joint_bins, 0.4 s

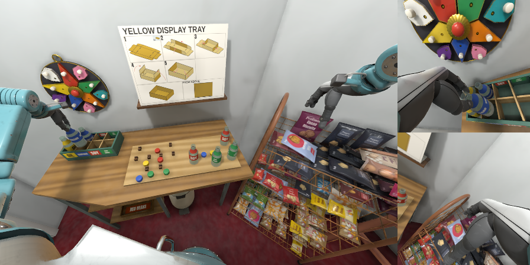R joints 74 39 -41 97 50 -99 36, 565 -254 338, 0 0 -100, 100 0 0, 96, tips 15 -12 123, 21 106 124, 4 106 125. L joints 12 58 27 79 31 -80 26, 396 716 197, 1 3 -100, -59 -81 -3, 15, tips 15 -31 124, 21 -61 125, 4 -59 125. Torso joints 385. Base. Camera 123 22 596, 69 19 -70, 26 -96 0

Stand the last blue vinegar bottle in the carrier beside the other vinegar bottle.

128 128 128 128 128 128 128 255 128 128 128 128 128 128 128 128 128 126 126 128 128 127 130 128 0 128 128 128 128 128 128 128 128 128 128 128 128 128
